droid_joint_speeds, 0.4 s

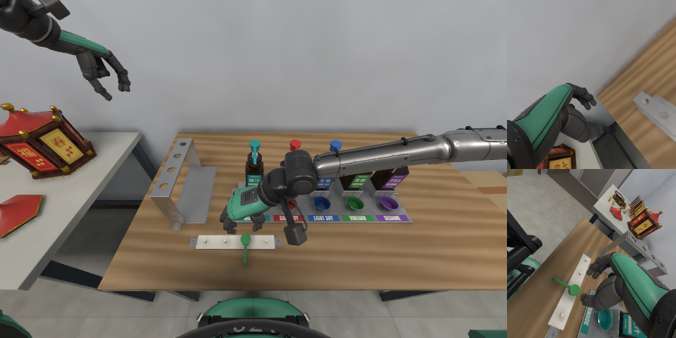R joints 103 41 -113 127 86 -35 -4, 310 23 105, -1 0 -100, 1 100 0, 39, tips 15 20 125, 24 74 125, 6 74 126, -10 40 66, -21 39 59. L joints 126 65 -107 83 98 -65 6, 585 366 333, 0 -1 -100, -98 21 0, 39, tips 15 -20 125, 24 -74 125, 6 -74 125, -10 -40 66, -21 -39 60. Torso joints 267. Base. Head 0 41. Camera 127 0 520, 68 0 -73, 0 -100 0

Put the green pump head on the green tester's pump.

[-0.10, -0.05, -0.09, -0.06, -0.17, 0.09, 0.05, 0.59, 0.000, 0.000, 0.000, 0.000, 0.000, 0.000, 0.000, 0.000, 0.000, 0.000, 0.000, 0.000, 0.000, 0.000, 0.000, 0.00, 0.00, 0.00, 0.00, 0.00, 0.00, 0.00, 0.59, 0.000, 0.000, 0.000, 0.000, 0.000, 0.000, 0.000, 0.000, 0.000, 0.000, 0.000, 0.000, 0.000, 0.000, 0.000, -0.001, 0.000, 0.000, 0.000, 0.00, 0.00]
